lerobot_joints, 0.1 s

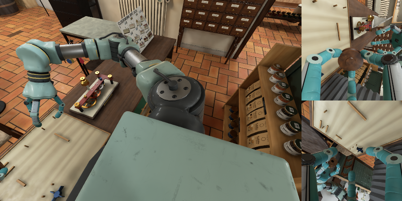R joints 74 47 -71 94 -100 87 11, 526 -157 225, 0 58 -82, -100 -8 -6, 71, tips 0 -44 146, 38 22 146, -38 22 146. L joints 64 36 -68 85 -81 66 -54, 549 34 205, -1 -85 -52, 42 -48 77, 46, tips 0 29 146, 28 -16 146, -28 -16 146. Torso joints 387. Base. Head -71 53. Camera 51 -70 653, 19 -57 -80, -95 -33 0
{"right_j1.pos": 74.5, "right_j2.pos": 47.1, "right_j3.pos": -71.3, "right_j4.pos": 93.9, "right_j5.pos": -100.1, "right_j6.pos": 86.8, "right_j7.pos": 11.5, "right_grip.pos": 50, "right_thumb_x.pos": 0.0, "right_thumb_y.pos": -43.6, "right_thumb_z.pos": 146.0, "right_index_x.pos": 37.6, "right_index_y.pos": 21.6, "right_index_z.pos": 146.3, "right_middle_x.pos": -38.3, "right_middle_y.pos": 22.3, "right_middle_z.pos": 146.3, "left_j1.pos": 64.2, "left_j2.pos": 35.9, "left_j3.pos": -68.3, "left_j4.pos": 84.6, "left_j5.pos": -81.2, "left_j6.pos": 65.8, "left_j7.pos": -53.6, "left_grip.pos": 33, "left_thumb_x.pos": 0.0, "left_thumb_y.pos": 28.5, "left_thumb_z.pos": 145.7, "left_index_x.pos": 28.2, "left_index_y.pos": -16.3, "left_index_z.pos": 146.1, "left_middle_x.pos": -27.9, "left_middle_y.pos": -16.4, "left_middle_z.pos": 146.3, "t1.pos": 387.1, "forward.pos": 0.0, "left.pos": 0.0, "turn_left.pos": 0.0, "pan.pos": -71.0, "tilt.pos": 53.0}

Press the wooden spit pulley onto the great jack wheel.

{"right_j1.pos": 83.4, "right_j2.pos": 47.6, "right_j3.pos": -80.9, "right_j4.pos": 97.6, "right_j5.pos": -111.6, "right_j6.pos": 96.7, "right_j7.pos": 14.3, "right_grip.pos": 50, "right_thumb_x.pos": 0.0, "right_thumb_y.pos": -44.5, "right_thumb_z.pos": 146.1, "right_index_x.pos": 37.5, "right_index_y.pos": 21.6, "right_index_z.pos": 146.3, "right_middle_x.pos": -38.2, "right_middle_y.pos": 22.3, "right_middle_z.pos": 146.3, "left_j1.pos": 73.1, "left_j2.pos": 33.1, "left_j3.pos": -79.3, "left_j4.pos": 88.5, "left_j5.pos": -95.0, "left_j6.pos": 68.1, "left_j7.pos": -38.2, "left_grip.pos": 22, "left_thumb_x.pos": 0.0, "left_thumb_y.pos": 15.3, "left_thumb_z.pos": 140.7, "left_index_x.pos": 7.2, "left_index_y.pos": -7.3, "left_index_z.pos": 138.1, "left_middle_x.pos": -7.5, "left_middle_y.pos": -5.0, "left_middle_z.pos": 137.9, "t1.pos": 387.1, "forward.pos": -0.1, "left.pos": 0.0, "turn_left.pos": 0.0, "pan.pos": -71.0, "tilt.pos": 53.0}
